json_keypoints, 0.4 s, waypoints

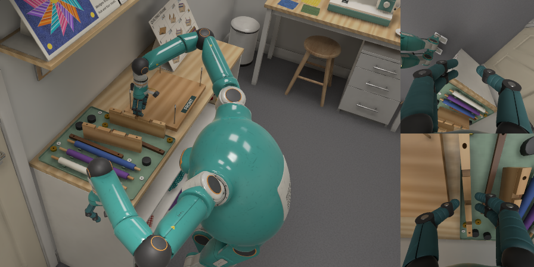R 454 -276 134, 0 0 -100, 6 100 0, 28, tips 0 -23 145, 12 22 147, -12 22 147. L 348 340 217, 0 0 -100, 87 50 -1, 33, tips 0 26 145, 12 -25 146, -12 -25 146. Base. Camera -52 1061 1403, 12 -70 -70, -96 -25 8
{"right": {"points": [454.1, -275.8, 254.3, 452.6, -300.3, 134.4, 455.6, -252.5, 134.2], "thumb": [0.0, -23.2, 145.5], "index": [11.5, 21.8, 146.9], "middle": [-11.5, 21.8, 146.9]}, "left": {"points": [348.9, 340.1, 337.3, 371.4, 353.2, 217.1, 325.1, 326.7, 217.4], "thumb": [0.0, 25.9, 145.2], "index": [11.5, -24.6, 146.3], "middle": [-11.5, -24.6, 146.3]}, "base": [0.0, 0.0, 0.000]}

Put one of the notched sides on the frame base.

{"right": {"points": [451.9, -276.5, 209.3, 450.6, -300.3, 89.3, 453.5, -252.5, 89.4], "thumb": [0.0, -22.9, 145.7], "index": [11.5, 21.9, 147.1], "middle": [-11.5, 21.9, 147.1]}, "left": {"points": [348.5, 340.0, 337.4, 371.4, 353.3, 217.2, 324.4, 326.3, 217.5], "thumb": [0.0, 26.2, 145.3], "index": [11.5, -25.2, 146.1], "middle": [-11.5, -25.2, 146.1]}, "base": [-0.1, -0.1, 0.000]}
